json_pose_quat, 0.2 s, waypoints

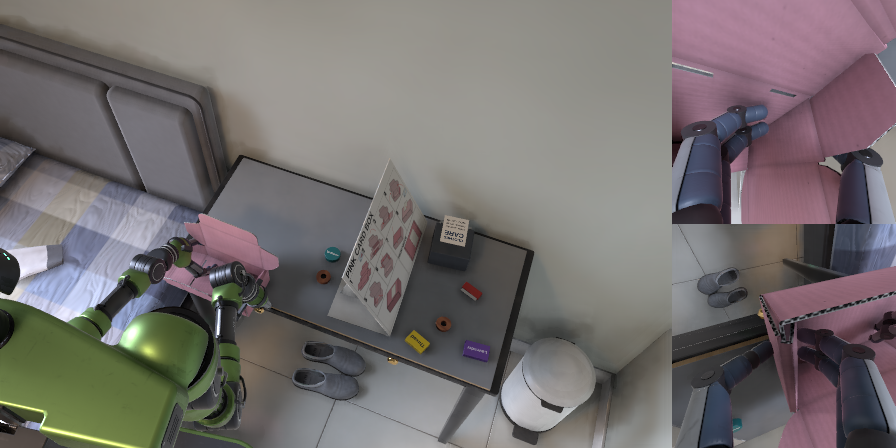R 524 -145 40, 33 20 -92, 21 94 28, 24, tips 0 -19 141, 12 22 146, -12 22 146. L 625 16 35, 34 -58 -74, 93 30 20, 39, tips 0 32 145, 12 -25 142, -12 -24 146. Base. Camera -199 -528 1633, 54 10 -84, 20 -98 1
{"right": {"position": [0.524, -0.145, 0.040], "rotation": [0.155, 0.127, 0.972, 0.124], "gripper": 0.024, "thumb": [0.000, -0.019, 0.141], "index": [0.012, 0.022, 0.146], "middle": [-0.012, 0.022, 0.146]}, "left": {"position": [0.625, 0.016, 0.035], "rotation": [0.335, 0.577, 0.733, -0.130], "gripper": 0.039, "thumb": [0.000, 0.032, 0.145], "index": [0.012, -0.025, 0.142], "middle": [-0.012, -0.024, 0.146]}, "base": [0.000, 0.000, 0.000]}

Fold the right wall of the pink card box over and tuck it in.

{"right": {"position": [0.526, -0.142, 0.036], "rotation": [0.153, 0.125, 0.974, 0.114], "gripper": 0.044, "thumb": [0.000, -0.034, 0.146], "index": [0.012, 0.030, 0.146], "middle": [-0.012, 0.026, 0.146]}, "left": {"position": [0.624, 0.021, 0.021], "rotation": [0.331, 0.586, 0.731, -0.110], "gripper": 0.025, "thumb": [0.000, 0.025, 0.144], "index": [0.012, -0.028, 0.147]}, "base": [0.001, 0.000, 0.000]}
